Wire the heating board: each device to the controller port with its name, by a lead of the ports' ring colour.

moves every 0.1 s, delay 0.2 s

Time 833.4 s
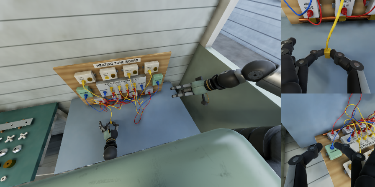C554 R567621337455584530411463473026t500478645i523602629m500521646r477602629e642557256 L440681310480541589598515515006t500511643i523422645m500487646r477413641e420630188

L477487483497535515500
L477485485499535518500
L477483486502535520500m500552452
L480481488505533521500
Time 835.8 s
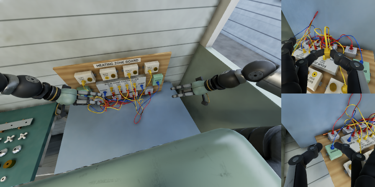C554 R567622337455584530411463474026t500478645i523602629m500521646r477602629e641557254 L430609319536589527408539496006t500511643i523422645m500487646r477413641e374501243

L530502540509493513500e525508555
L526508541508494510500e518525554
L516511541505496506500e505540545
L506511537503498503500e498544533
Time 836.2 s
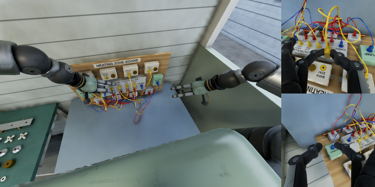C554 R567622337455584530411463474026t500478645i523602629m500521646r477602629e641557255 L442609335517591538403522490006t500511643i523422645m500487646r477413641e382502260

L498508525e497531518
L496503513e498518509
L498499504
Lt500468480m500552451
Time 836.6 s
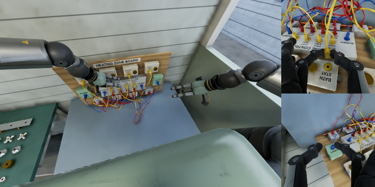C554 R567621337455584530411463474026t500478645i523602629m500521646r477602629e642557254 L444613348512590541402519488006t500511643i523422645m500487646r477413641e383517274

hold
hold
L499500499501500498500
L499500499502500494500
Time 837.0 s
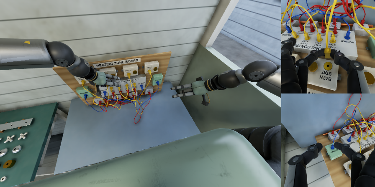C554 R567622337455584530411462474026t500478645i523602629m500521646r477602629e641557254 L444613350512590542402519488006t500512643i523422645m500488646r477413641e383519275

L498500498504500489500
L498500497505500485500e476514479
L498500497505500483500e477513477
L499499498505500484500e482511480
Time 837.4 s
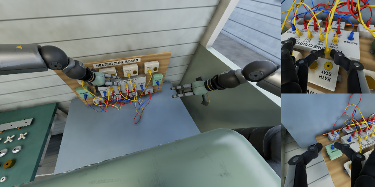C554 R567622337455584530411462474026t500478645i523602629m500521646r477602629e641557254 L444613350522586545405530489006t500512643i523422645m500488646r477413641e378522271

L500500499504500488500
L500500499503500492500e492506491
hold
L500498499
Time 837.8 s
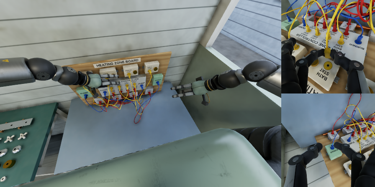C554 R567621337455584530411463474026t500478645i523602629m500521646r477602629e642557254 L445613350539577551413549491006t500512643i523422645m500488646r477413641e370526263

hold
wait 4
L500500498
Lm500552450
hold
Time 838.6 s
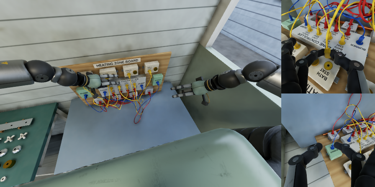C554 R567622337455584530411463474026t500478645i523602629m500521646r477602629e642557254 L445613350540576551414550492006t500512643i523422645m500488646r477413641e369527262

hold
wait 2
L497497503500500499500
L495495507e504494503
L494494509e506490504
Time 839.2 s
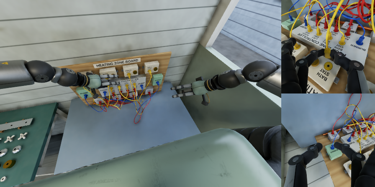C554 R567622337455584530411463474026t500478645i523602629m500521646r477602629e642557254 L445613349540576551414550492006t500512643i523422645m500488646r477413641e369527262

L495494510e507491505
L496495509
L497497507
L497498506
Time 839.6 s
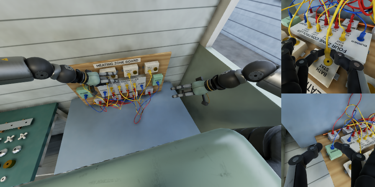C554 R567622337455584530411463474026t500478645i523602629m500521646r477602629e642557254 L443611354541576551415551492006t500512643i523422645m500488646r477413641e371523263

L498500503
L498499504
L497499505
L497499506
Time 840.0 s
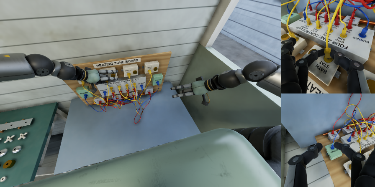C554 R567621337455584530411463473026t500478645i523602629m500521646r477602629e642557254 L442611357541576551414551492006t500512643i523422645m500488646r477413641e372523265

L497499507
L497499509
L497499510
L497500508t500468481m500552449
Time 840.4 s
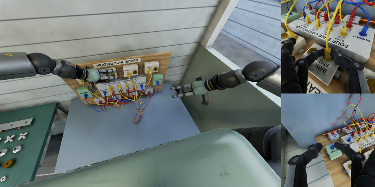C554 R567621337455584530411463473026t500478645i523602629m500521646r477602629e641557255 L441610359541576550414551492006t500512643i523422645m500488646r477413641e373523267

hold
L497499506
hold
hold
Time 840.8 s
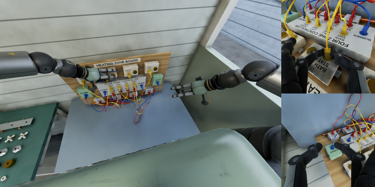C554 R567621338455584530411463473026t500478645i523602629m500521646r477602629e641557256 L441611361541576550414551492006t500512643i523422645m500488646r477413641e373523268

L498499503
L499499500
L499499498
L500499496
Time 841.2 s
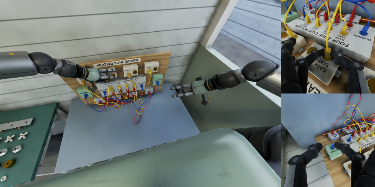C554 R567621337455584530411463473026t500478645i523602629m500521646r477602629e641557255 L441610360541576550414551492006t500512643i523422645m500488646r477413641e373523267

L500499496
hold
hold
L499499498t500482492m500533480
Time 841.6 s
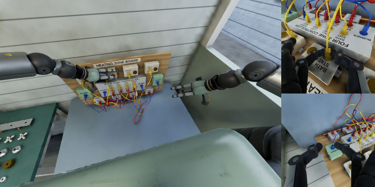C554 R567622337455584530411462474026t500478645i523602629m500521646r477602629e642557254 L442610359540576551414551492006t500512644i523422645m500488646r477413641e373523265

Lt500499500m500501500
L499500499t500501500m500499500
hold
Lt500501499m500501499
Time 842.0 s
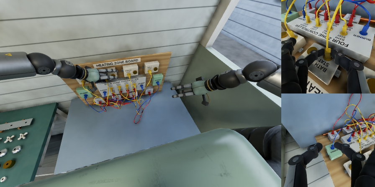C554 R567621337455584530411462474026t500478645i523602629m500521646r477602629e642557254 L441610359540576551414551492009t500513644i523422645m500486647r477413641e373523265

Lm500501499
Lt500505500i500498499m500497499r500499499
Lt500508500i500488494m500494499r500492494
Lt500508501i500486492m500494500r500488491
L500498497t500504501i500483490m500497501
L500494492i500486490r500492493
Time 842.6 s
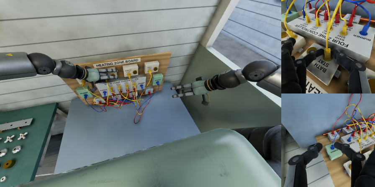C554 R567621337455584530411462474026t500478645i523602629m500521646r477602629e642557254 L441611359541576551414551492020t500519644i523416642m500481646r477409639e373523265

L500489485i500490492r500495495
L497481472499500500500r500496497
L493476460r500497498
L482475453497500499500
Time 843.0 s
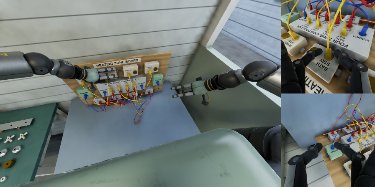C554 R567621337455584530411462474026t500478645i523602629m500521646r477602629e642557254 L442608354540576551414551492025t500522645i523402633m500479647r477400631e370521260

L472478451495500498500
L463484452494500498500e477514443
L458490453494500499500i500496496e479523442
L455497454494501499500e483530444
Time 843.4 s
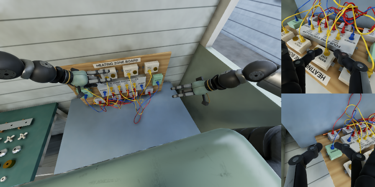C554 R567621337455584530411462473026t500478645i523602629m500521646r477602629e641557254 L433598335542578547415552489025t500522645i523403634m500479647r477397629e361522237

L455501456495501499500e487537447
L455507457496500499500e491549451
L454513458i500496497
L454520461
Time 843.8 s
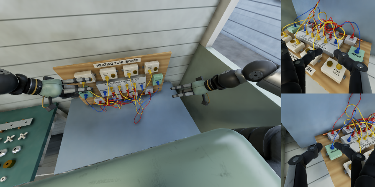C554 R567621337455584530411462473026t500478645i523602629m500521646r477602629e642557255 L414597316543580542416553486025t500522645i523403634m500479647r477397629e355540213

L455525464
L458527469i500496496
L463527473e509526479
L472521480i500496497e506507483
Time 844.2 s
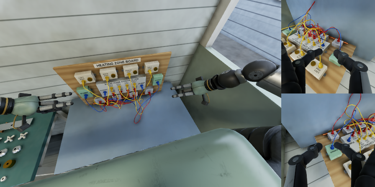C554 R567621337455584530411463473026t500478645i523602629m500521646r477602629e642557255 L397605302544580541417553485025t500522645i523401632m500479647r477397629e356561200

L483513487499500501500i500498498e503499490
L493505494i500496497e501496495
L498502498i500498498e500498499
Li500499499
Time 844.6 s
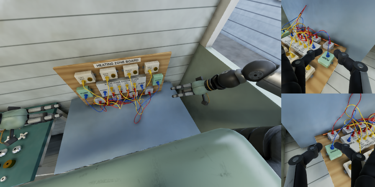C554 R567621337455584530411463473026t500478645i523602629m500521646r477602629e642557255 L385614294544580540417553485025t500522645i523399631m500479647r477397629e360568192

hold
Li500498498
hold
hold
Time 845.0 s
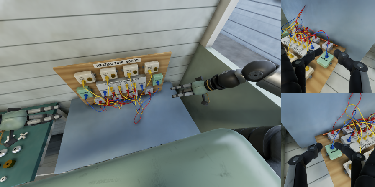C554 R567622337455584530411463474026t500478645i523602629m500521646r477602629e642557255 L385615293544581540416553485025t500522645i523399631m500479647r477397629e360568192

L500499499
hold
hold
hold
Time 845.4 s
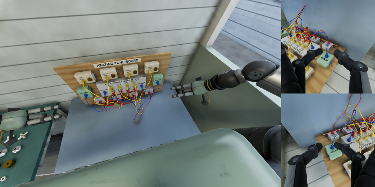C554 R567622337455584530411463473026t500478645i523602629m500521646r477602629e642557255 L385614293543581540416553485025t500522645i523399631m500479647r477397629e360568192

hold
hold
hold
hold
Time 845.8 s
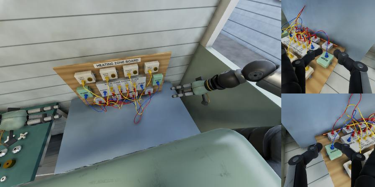C554 R567622337455584530411463474026t500478645i523602629m500521646r477602629e642557255 L385614293543581540416553485025t500522645i523399631m500479647r477397629e360568192

done
